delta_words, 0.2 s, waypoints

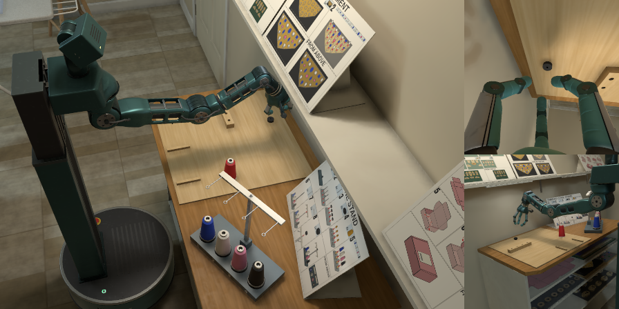R 232 1306 1465, 7 91 41, -96 -6 28, 40, tips 0 -29 153, 24 14 152, -24 14 153. Base. Camera 1440, 3 74 67, 100 -4 0

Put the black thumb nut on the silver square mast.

R left 6 down 12 away 2 tipnear 7 ccw 7 tipright 1t500500500i500500500m500500500 B500500500
